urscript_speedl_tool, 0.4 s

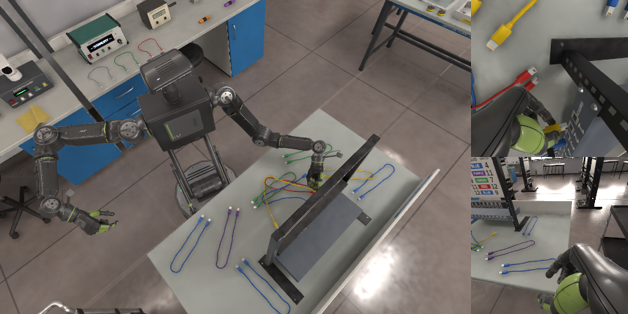R -563 1035 317, 51 77 38, 59 1 -81, 14, tips 15 26 124, 15 67 125, 7 43 74, -10 40 66, -21 39 60. L 336 1230 491, -13 1 -99, -1 -100 -1, 1, tips 15 -35 125, 16 -57 126, 7 -44 65, -10 -43 57, -22 -41 52. Base. Camera 1322, -5 87 49, 100 6 0

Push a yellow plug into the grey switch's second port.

speedl(in_tool([0.000, 0.000, 0.000, 0.00, 0.00, 0.00]), a=5) # right
rq_move(217) # right
set_thumb([0.000, 0.000, 0.000]) # right
set_index([0.000, 0.000, 0.000]) # right
set_middle([0.000, 0.000, 0.000]) # right
set_ring([0.000, 0.000, 0.000]) # right
set_little([0.000, 0.000, 0.000]) # right
speedl(in_tool([0.000, 0.001, 0.026, 0.00, 0.00, 0.00]), a=5) # left
rq_move(255) # left
set_thumb([0.002, -0.008, -0.003]) # left
set_index([0.002, 0.007, -0.003]) # left
set_middle([0.000, -0.003, -0.002]) # left
set_ring([0.000, 0.000, 0.000]) # left
set_little([0.000, 0.000, 0.000]) # left
set_base([0.000, 0.000, 0.000])
